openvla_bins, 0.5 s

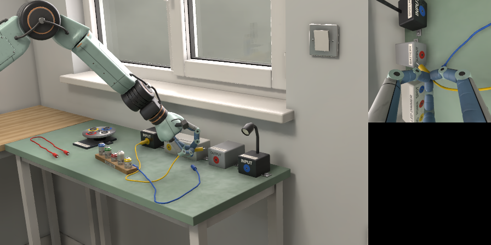R 28 86 1665, 65 66 38, -73 68 7, 1, tips 0 -7 130, 8 3 133, -9 4 133. Base. Camera 601, -6 -96 -27

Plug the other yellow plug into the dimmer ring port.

65 122 201 131 46 105 0 128 128 128 128 128 128 128 128 128 128 128 128
